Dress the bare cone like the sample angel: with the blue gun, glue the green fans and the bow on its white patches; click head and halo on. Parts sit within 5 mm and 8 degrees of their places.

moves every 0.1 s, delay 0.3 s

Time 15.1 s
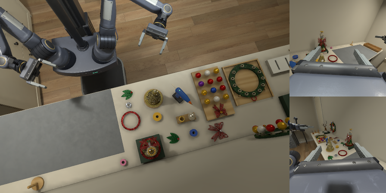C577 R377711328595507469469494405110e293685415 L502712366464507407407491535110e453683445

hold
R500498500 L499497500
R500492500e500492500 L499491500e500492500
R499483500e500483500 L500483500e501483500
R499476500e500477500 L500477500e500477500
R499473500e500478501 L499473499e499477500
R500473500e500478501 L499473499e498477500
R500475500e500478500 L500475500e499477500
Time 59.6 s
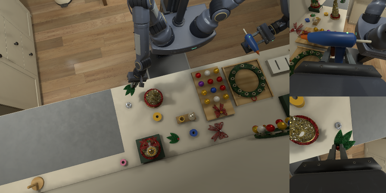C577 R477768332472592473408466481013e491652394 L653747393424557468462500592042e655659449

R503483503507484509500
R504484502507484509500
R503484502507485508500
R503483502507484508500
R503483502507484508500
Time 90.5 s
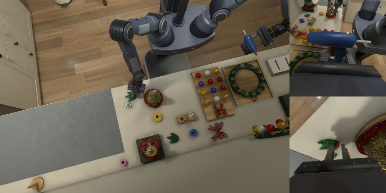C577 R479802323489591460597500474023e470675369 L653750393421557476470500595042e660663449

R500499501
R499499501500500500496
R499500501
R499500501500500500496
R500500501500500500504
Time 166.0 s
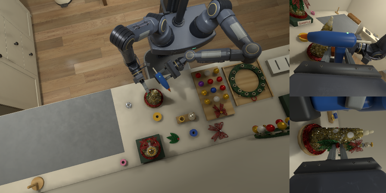C577 R501775324550529419502406467013e470680364 L516763342421539453439462570041e637718364

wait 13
R500499501500500500510
R500499501500500500508
hold
hold
hold
hold
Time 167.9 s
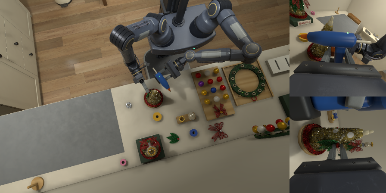C577 R501775324550530419502406467014e470680364 L516763342421539453439462570041e637718364

hold
hold
hold
hold
hold
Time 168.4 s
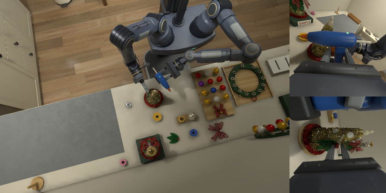C577 R501775324550529419502406467021e470680364 L516763342421539453439462570041e637718364

hold
R501499501500500500494
hold
hold
R501498501500500500495
hold
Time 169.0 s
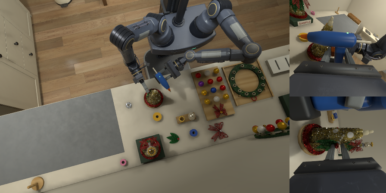C577 R501775324550530419502406467021e470680364 L516763342421539453439462570041e637718364

hold
R501499502499500500496
R501499502499500500496
R500500501500500500504
hold
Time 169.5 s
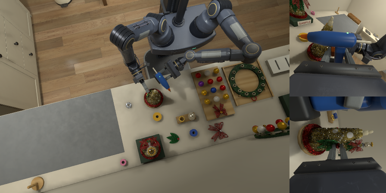C577 R501775324550530419502406467013e470680364 L516763342421539453439462570041e637718364

R501499501
hold
hold
hold
R502499501
R502499500
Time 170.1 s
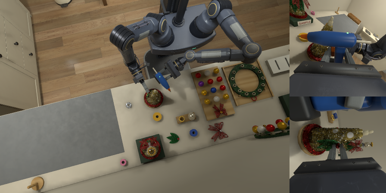C577 R501775324550529419502406467013e470680364 L516763342421539453439462570041e637718364

R503500500
R503500500
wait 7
R502499501
R503499500
hold
hold
hold
hold
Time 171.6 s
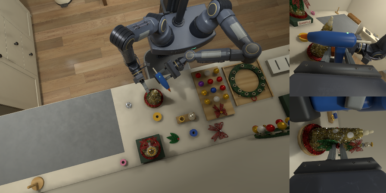C577 R501775324550530418502406467013e470680364 L516763342421539453439462570041e637718364

hold
hold
hold
R502499500
hold
hold
hold
hold
hold
hold
hold
hold
R501499501
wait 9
R500499502
hold
hold
hold
hold
hold
hold
hold
hold
R500498501
hold
hold
hold
hold
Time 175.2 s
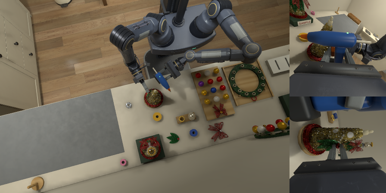C577 R501775324550529419502406467013e470680364 L516763342421539453439462570041e637718364

hold
hold
hold
R500499502
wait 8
R492497507
R481495512499500500500 L499498502
R467494514496502501500 L490498505502501501500
R458494513493503503500 L478497508503501501500
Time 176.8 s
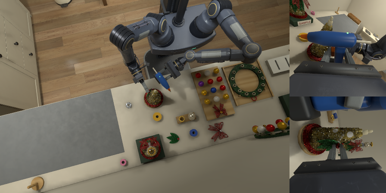C577 R501775324550529419502406467013e470680364 L516763342421539453439462570041e637718364

R455497514492502504500 L464497511504502501500
R460499516492500503500 L455497515505502500500
R472500513494499502500 L451503519505503500500
R482500510496499501500 L451509521
R493499505498499501500 L458516519500502500500
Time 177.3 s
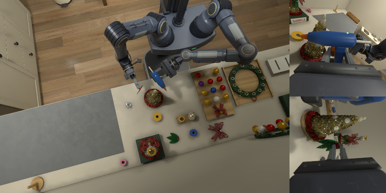C577 R484773330547525415504403474013e463681369 L508762344420540456441459569041e629717362

L468520514499502499500
R501499501 L486520503
R501499501 L500517492
L508513487499500500500
L509509489
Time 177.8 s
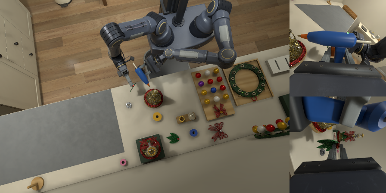C577 R475773334548520414507402481013e458685371 L484769353419543461443456570041e605723359

L506503494
L503500499
hold
hold
hold
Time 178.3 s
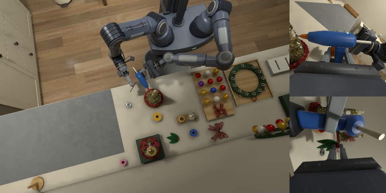C577 R475773334548520414507402480013e458685371 L486775348419543461443457570041e607728358

L501498501
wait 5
L500499502
hold
hold
hold
L501498501500500500490
hold
hold
hold
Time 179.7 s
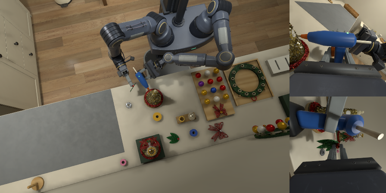C577 R475773334548520414507402480013e458685371 L486775348419543460443457570041e607728358

L501499501500500501490
L501499501500500501490
L501499502500500500490
L500498502499500500490
L500498501499500500490
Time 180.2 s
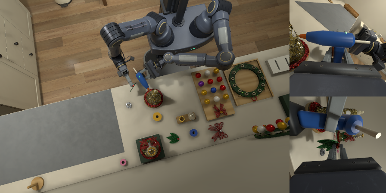C577 R475773334548520414507402480013e458685371 L486775348419543461443457570035e607728358

L501499501
hold
hold
hold
L500496500
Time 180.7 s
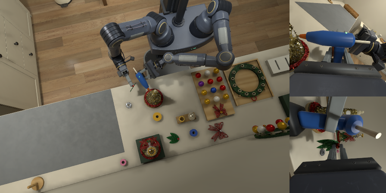C577 R475773334548520414507402480013e458685371 L486775348419543460443457570034e607728358

L500493498
L500493497
L500494498
hold
L501497501
hold
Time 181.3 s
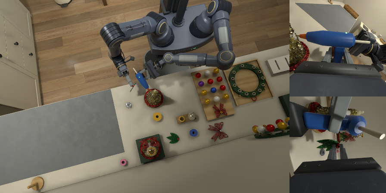C577 R475773334548520414507402481013e458685371 L485774347419543460443457570034e607727358

hold
R501499501500500500508 L501499501500500500508
L500499502
L498496505
L495493510500500500508
L490490516
L492487516499499500508
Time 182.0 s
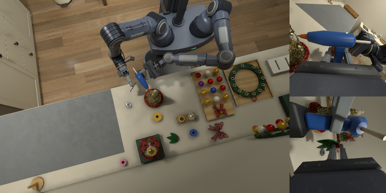C577 R475773334548520414507402480013e458685371 L485773347419543460443457570037e607726358

L518486498498494499500e509485501
L549484476496489497508
L574483460494484496500
R506499500 L577484459494483495500
R530499493500503499500 L557488470496487496500
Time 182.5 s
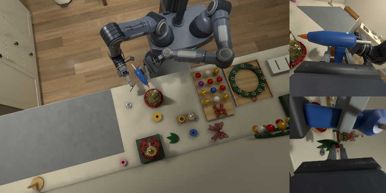C577 R475773334548520414507402480013e458685371 L487768350422543455439459567041e604722359

R554499486501505498500 L530493485497493498500
R556500486501502500500 L511497495499497499500
R542501489500498503500
R528502491500497504500
R520503491
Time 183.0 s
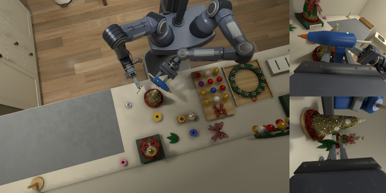C577 R489773330544520413504402479013e461684368 L514762335435544437424468556041e626712362

R514503493
R510502496500500501500
R505500499
R502499501500500500500
hold
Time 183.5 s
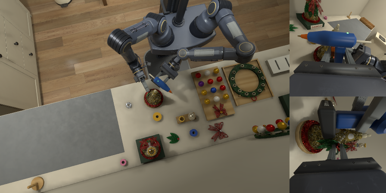C577 R502775325546522414509403479013e467685363 L514762334436544437423468556041e626712362

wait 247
R501499501
hold
hold
hold
hold
hold
hold
hold
hold
R500498502500500500509
hold
hold
hold
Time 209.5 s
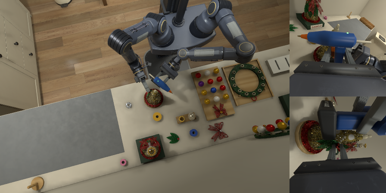C577 R502775325546523414509403479013e467685362 L514762334436544437423468556041e626712362

hold
hold
hold
hold
hold
R501499501500500500509
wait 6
R500499501500500500510
R500499501500500500505
hold
L501499501
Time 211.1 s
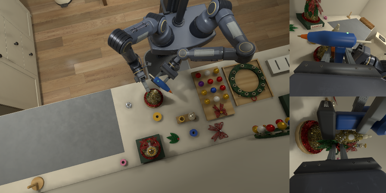C577 R502775325546523414509403479020e467685363 L514762334436544437423468556041e626712362

hold
hold
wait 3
R496496511499500500512 L511496505499503500500
R492491518 L523494509499506499500
R492476510 L538491513499510499500
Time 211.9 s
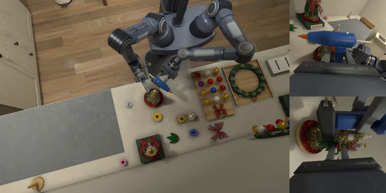C577 R502775325546523414509403479018e467685363 L514762334436544437423468556041e626712362

R496461496 L547490516500513499500
R500453485 L552489517500515498500
R502450481 L554488518499516498500
R502448478500500500500 L554488519499516498500
R503449478 L554489520499516498500
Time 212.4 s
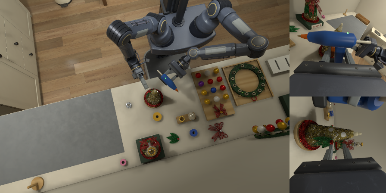C577 R499766327546522414509403480030e468675371 L528759339429545446431469566041e643706370

R504449476500500502500 L555489520499515498500
R506453474500499504505 L555490520499513498500
R512456470499498507500 L555491520499512497500
R517465468499497511500 L554492521499511497500e514482551
R521475467499496515500 L555492521498510498500e512486550
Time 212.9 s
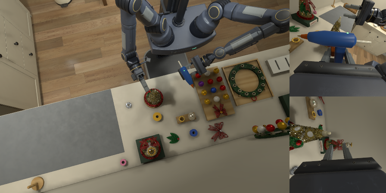C577 R500740316546523414510403479030e480655396 L556754348418547466451473583041e666689396

R524487469499496517500 L555493522498508498500e508487548
R525498473499496519500 L554493523497507498500e502486546
R524506476500496519500 L553494524497506497500e498487544
R523512478500495518500 L553494524497505497500e495488541
R524515478500495518500 L553494524497503497500e492488538
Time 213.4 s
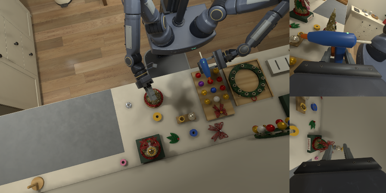C577 R509724299545532417532407481035e483652405 L584750359416550480465477591041e673679424

R523519478501495518500 L553495524496502498500
R524522479502494519500 L553496526496501498500
R523525479503494518500 L552497527496499497500
R522527479503495518500 L551497527495498497500e486490525
R521531479504495518500 L551498527495497497500e488494523
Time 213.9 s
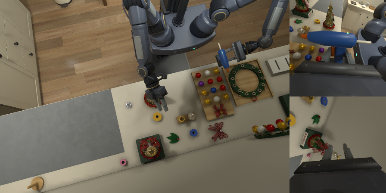C577 R522731286539546420562423485035e486654392 L612747371417553483471484594041e670672445

R522533480504494517500 L551499527495496498500e490496520
R520536480505495517500 L548499527495495498500e491497517
R521538481506495517500 L543499525495495498500e494498515
R520539481507495517500 L531499518496496498500e498500511
R519538481506494516500 L519499511497497499500e500501507
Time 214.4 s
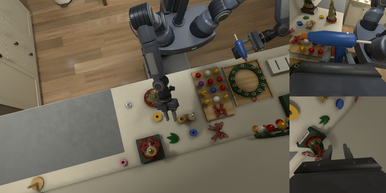C577 R534746275529563428585448489035e492661374 L639747385420555476467493594041e663667458

R519539481506494516500 L509499505
R519539482506494517500 L503499503
R519537483506495516500 L500499501
R516532485505496514500
R512524489504497510500
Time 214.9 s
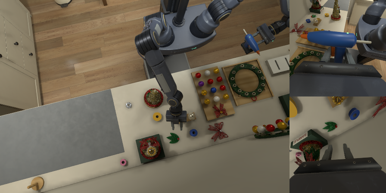C577 R545767264514577438597477494035e499677353 L653747393424555467460500592041e661667463

R507514492502498506500
R502505497
R500502500500499501500
hold
hold
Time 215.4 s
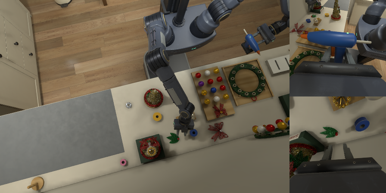C577 R552782257501584446600499499035e511693343 L653747393423555467461500592041e661667463

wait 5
R498499500 L498499501
R497499500
hold
hold
hold
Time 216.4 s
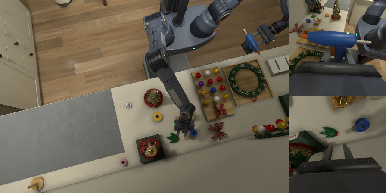C577 R553783256500584446600500500035e511694342 L653747393423555467461500592041e661667463

R498509497
R497519493500501500500
R497527490 L498499500
R497527488
R497526490
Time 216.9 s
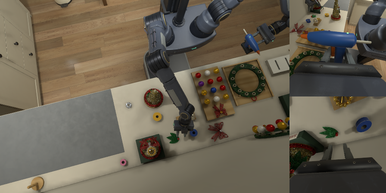C577 R552785255500584446600500500035e511695342 L653747393423555467460500592041e661667463

R498523492499500500494
R500518493
R499513495
R499507498500500500494
L499498501
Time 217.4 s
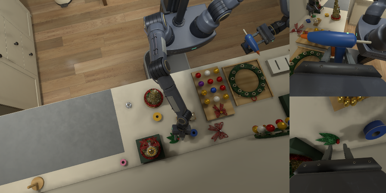C577 R551799250499584446600500499035e514707337 L653747393424555467460500592041e661667463

R499499500500500499494
hold
R499499500500500500494
hold
R499499501500500500496
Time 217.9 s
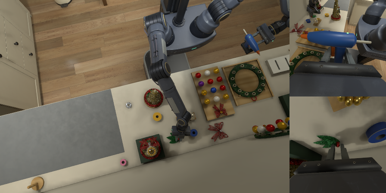C577 R551802248500584446600500499018e514711336 L653747393423555467460500592041e661667463

hold
R499499501500500500496
hold
R500498501
R499489501
R498476502499501499500
R496462505497504499500
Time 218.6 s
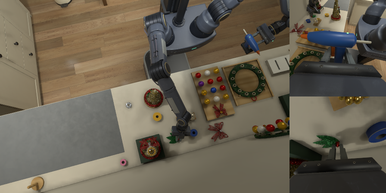C577 R551802248499584446600500499012e514711336 L653747393423555467460500592041e661667463

R493456510495507498500e500459514
R490460515492511497500e505456518
R487467518490514496500e510458520
R486471519489515496500
R486472518489515496500
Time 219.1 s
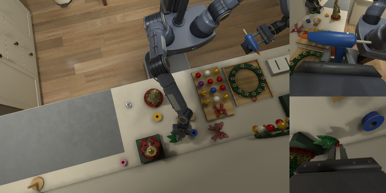C577 R550788250498582443600498494012e513700340 L653747393423555467461500592041e661667463

R486473519489516496500
R485472519489517495500 L497499500
R485472520489516495500 L489500497501503501500
R485474519489516496500 L478502493503506503500
R486474520488516496500 L464504488505510506500
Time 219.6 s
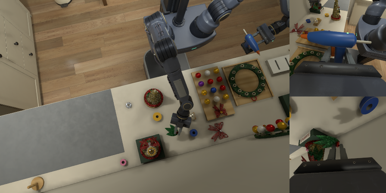C577 R543773259487570430595488470012e519680351 L653747393423555467461500592041e661667463

R485475520488516495500 L455505485505513507500
R483476521488515495500 L450505483506515508500e530526476
R482477521489515496500 L448505483506515508500e532531469
R481478522488515496500 L447506483507515508500e530533460
R481479523488515495500 L448506483506515508500
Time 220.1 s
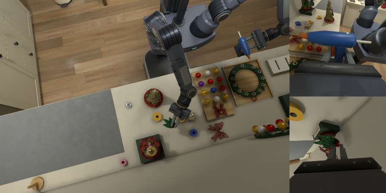C577 R536759270471557423581472449012e522670360 L640749388416551482474491596041e668671458

R480482524488514495500 L449507483506514507500
R478483525488515495500 L448508484506514507500
R477485525487514495500 L449508485505513506500e507534443
R476486526487514495500 L448509485505512505500e500535441
R476488526487514495500 L449510486504511504500e492532441
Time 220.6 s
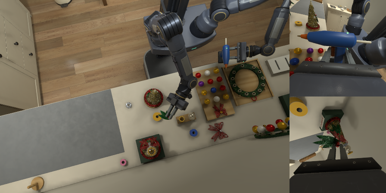C577 R527748281455543422563454438012e521663368 L613753379408538512503478597041e682688436

R476489526487514495500 L449511487504511503500e485530441
R475490527486514495500 L449512488504511503500
R475492527486513496500 L449512488503510502500
R474494528486513496500 L449513489503509501500
R473495528487513495500 L449514490502509501500e463526452
